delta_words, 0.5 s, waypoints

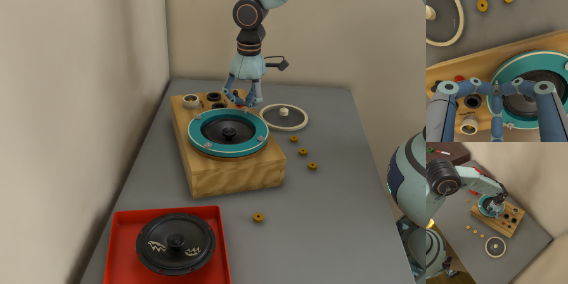R 91 545 951, 0 100 0, -53 0 -85, 13, tips 0 -15 132, 12 7 132, -13 7 132. Base. Camera 688, 0 58 82, 100 -1 0

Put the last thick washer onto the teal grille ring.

R down 16 near 1 tipaway 0 close 13t500503498i496497497m504497497 B500500500
